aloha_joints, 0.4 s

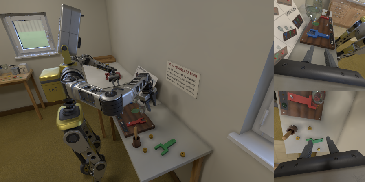R joints 91 65 -92 108 81 -79 111, 467 -300 233, 23 0 -97, 90 39 22, 46. L joints 69 71 -103 69 -21 76 -120, 401 345 131, 1 -87 -50, -100 -1 0, 35. Torso joints 463. Base. Camera 113 -986 746, 31 83 -46, 93 -38 -5
[1.201, 1.233, -1.791, 1.210, -0.369, 1.318, -2.099, 0.32, 1.595, 1.129, -1.604, 1.883, 1.414, -1.385, 1.944, 0.41, 0.463, 0.000, 0.000, 0.000]

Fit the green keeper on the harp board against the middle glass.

[1.206, 1.237, -1.790, 1.215, -0.371, 1.319, -2.093, 0.32, 1.630, 1.068, -1.646, 1.495, 1.533, -1.412, 2.205, 0.41, 0.461, 0.000, 0.000, 0.000]
